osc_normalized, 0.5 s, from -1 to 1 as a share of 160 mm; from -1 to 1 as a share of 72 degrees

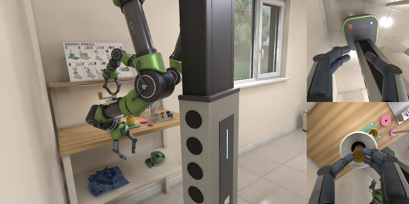R 546 -5 1132, 11 -13 -99, -74 -67 0, 19, tips 0 -18 144, 12 17 146, -12 18 147. L 225 152 873, -19 -17 -97, -20 -96 20, 34, tips 0 26 145, 12 -25 146, -12 -25 146. Base. Camera -421 602 1255, 70 -69 -18, -71 -70 -7

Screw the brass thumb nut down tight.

[-0.002, 0.003, 0.003, 0.000, 0.000, 0.000, 0.56, 0.000, -0.150, 0.053, 0.000, 0.133, 0.043, 0.000, 0.137, 0.043, 0.000, 0.000, 0.000, 0.000, 0.000, 0.000, 0.47, 0.000, 0.000, 0.000, 0.000, 0.000, 0.000, 0.000, 0.000, 0.000, 0.000, 0.000, 0.000]
